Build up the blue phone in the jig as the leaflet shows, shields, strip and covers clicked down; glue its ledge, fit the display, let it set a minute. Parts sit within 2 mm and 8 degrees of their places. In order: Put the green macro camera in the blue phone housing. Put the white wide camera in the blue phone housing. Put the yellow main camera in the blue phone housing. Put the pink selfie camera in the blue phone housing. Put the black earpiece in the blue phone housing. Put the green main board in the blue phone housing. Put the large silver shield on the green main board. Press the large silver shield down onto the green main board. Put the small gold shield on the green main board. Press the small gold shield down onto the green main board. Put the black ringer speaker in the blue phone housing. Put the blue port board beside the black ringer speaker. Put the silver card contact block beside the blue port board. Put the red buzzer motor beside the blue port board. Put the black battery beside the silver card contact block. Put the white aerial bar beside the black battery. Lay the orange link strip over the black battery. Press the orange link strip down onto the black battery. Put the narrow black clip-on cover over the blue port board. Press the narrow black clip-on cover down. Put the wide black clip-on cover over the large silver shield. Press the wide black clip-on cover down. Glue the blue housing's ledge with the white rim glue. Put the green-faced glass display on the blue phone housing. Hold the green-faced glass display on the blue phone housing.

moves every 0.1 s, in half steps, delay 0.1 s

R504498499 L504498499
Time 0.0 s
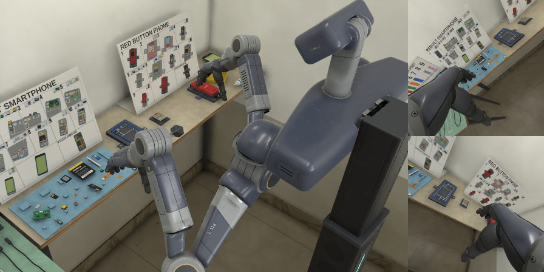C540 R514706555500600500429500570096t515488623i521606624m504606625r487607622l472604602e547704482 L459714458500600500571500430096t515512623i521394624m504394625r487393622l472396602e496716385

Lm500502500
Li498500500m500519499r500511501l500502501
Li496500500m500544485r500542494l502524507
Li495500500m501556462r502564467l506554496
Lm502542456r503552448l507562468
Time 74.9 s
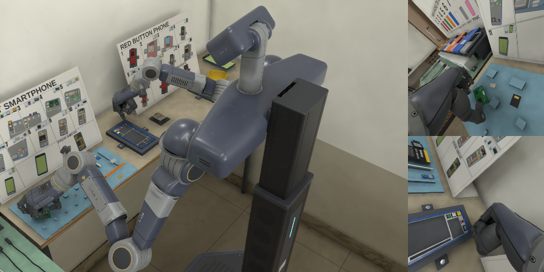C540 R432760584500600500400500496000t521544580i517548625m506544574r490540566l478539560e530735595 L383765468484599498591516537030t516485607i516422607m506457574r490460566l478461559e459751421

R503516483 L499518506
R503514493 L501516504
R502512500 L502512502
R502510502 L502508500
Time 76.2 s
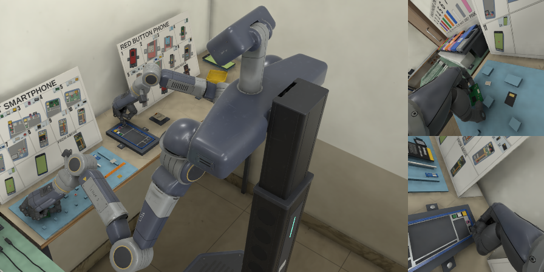C540 R432764582500600500400500496000t521544580i517548625m506544574r490540566l478539560e531738593 L383769469483598495591517537027t516482607i516425608m506457574r490460566l478461559e460752422

L502496500t500495499m500500497r500500497l501500497
L502490500i501505498m500500497r500500497l500500498
L502482500
L502480500m500500497r500500497l500500498
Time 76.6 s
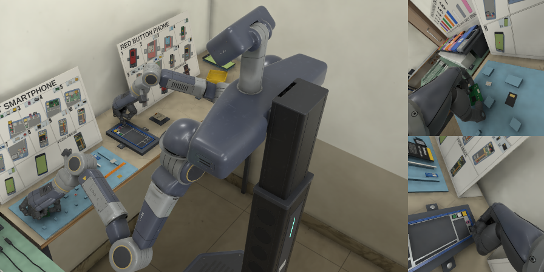C540 R432764582500600500400500496000t521544580i517547624m506544574r490540566l478539560e531738593 L383768469483598495591517537026t516482607i516424608m506456570r490460562l479460556e460752422

L502486500
Lm500500497r500499497l500499498
Ri500501500
L502498500
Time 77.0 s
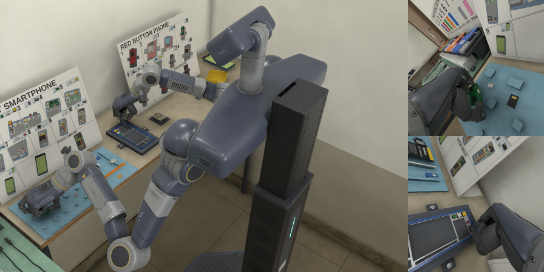C540 R432764582500600500400500496000t521544580i517548624m506544574r490540566l478539560e531738593 L383766468483598495591517537026t516482607i516425608m506456566r490459559l479460554e459751422

Lm500499498r499499499l500499498
Ri500499500
hold
Ri500499500 L502498500
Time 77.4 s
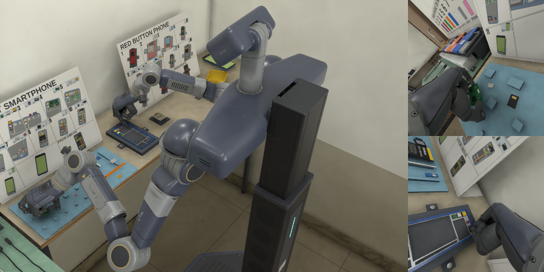C540 R432764582500600500400500496000t521544580i517548624m506544574r490540566l478539560e531738593 L383766468483598495591517537027t516482607i516425608m506456564r490458558l478459552e458751422

Ri500501500
hold
hold
hold
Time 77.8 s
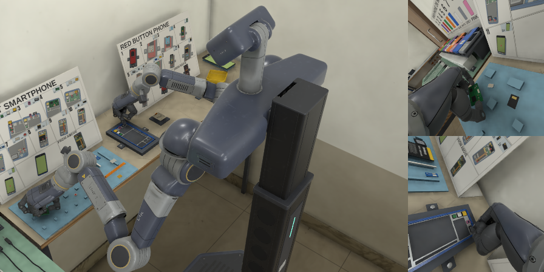C540 R432764582500600500400500496000t521544580i518546624m506544574r490540566l478539560e531738593 L383766468483598495591517537027t516482607i516425608m506455564r490458558l478459552e458751422

hold
Ri499503501
hold
Ri499504501
hold
Ri499504501
hold
Ri499505502
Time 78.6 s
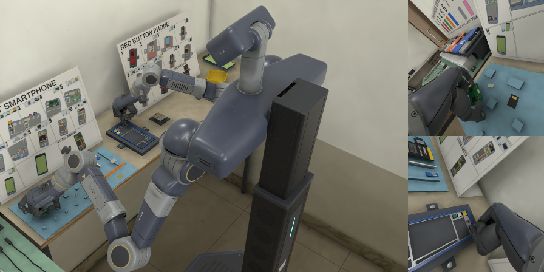C540 R432764582500600500400500496000t521544580i517546624m506544574r490540566l478539560e531738593 L383766468483598495591517537027t516482607i516425608m506455564r490458558l478459552e458751422

L502498502
R502492500 L510492515500512500500e497494494
R504480501 L519486531500524498500e498492490
R517474507i500501500 L523488543502532498500e501496492
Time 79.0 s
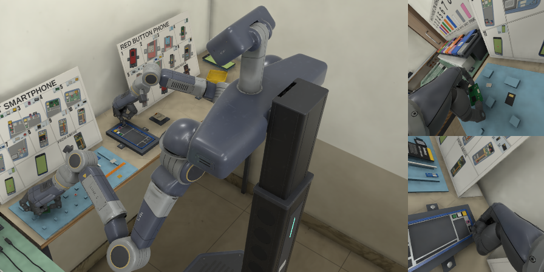C540 R432763582500600500400500496000t521544580i517550625m506544574r490540566l478539560e531738593 L384765471483599496593517532027t516482607i516425608m506455564r490458558l478459552e458751422

R537474515i500498499 L526494549502536498500e501498494
R560478523i500497499 L528496550502538498500
R580482532 L528496550502538498500
R591484537i500499500e570516509 L528498550501536496500
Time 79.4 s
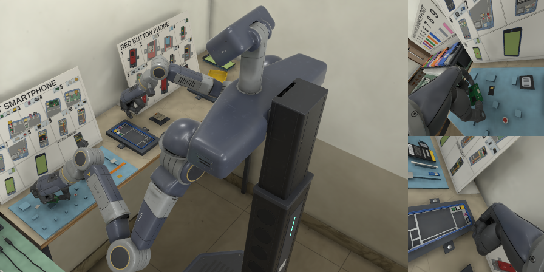C540 R441758586500600500400500496000t521544580i517549625m506544574r490540566l478539560e536738595 L389764481485599501599515505027t516482607i516425608m506455564r490458558l478459552e459750420

R593486536i500499500e572514507 L528498550499536496500
R591486537 L528498550502538498500
R591486537 L528500550502538498500
R591486537 L526500551502536498500e486488498
